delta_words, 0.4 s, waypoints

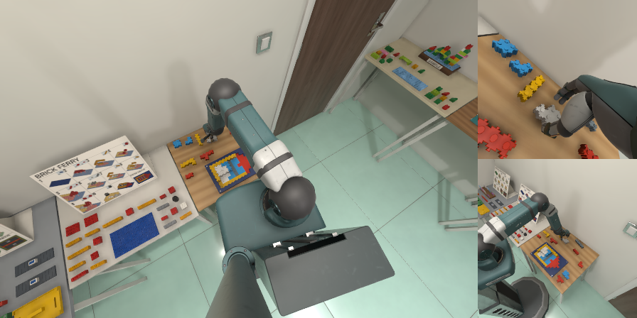R -182 935 587, 0 100 -4, -49 4 87, 55, tips 15 12 124, 21 82 125, 4 82 125. Base. Camera 994, 0 91 42, 100 0 0

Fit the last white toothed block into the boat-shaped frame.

R down 6 away 11 tipaway 1 cw 8 tipleft 6t500500500i500500500m500500500 B500500500
